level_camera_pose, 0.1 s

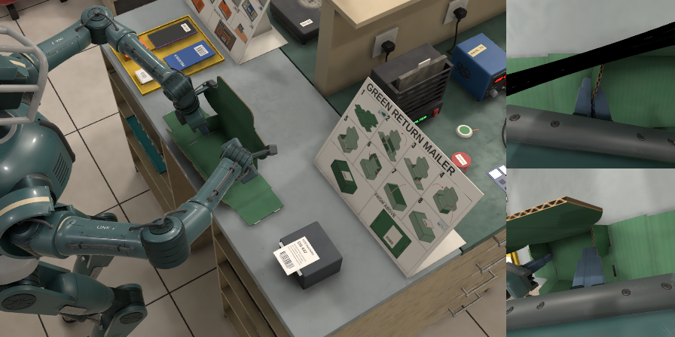R -43 1333 968, 6 82 57, 51 46 -72, 0. L -162 1402 1137, 26 96 10, 37 -1 -93, 2. Base. Camera 2278, -1 82 58, 100 1 0
R489833492506582557551546428000 L460850534526596510537499407002 B500500500

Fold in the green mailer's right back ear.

R489834492505582556551546427000 L459854535525596510537500407000
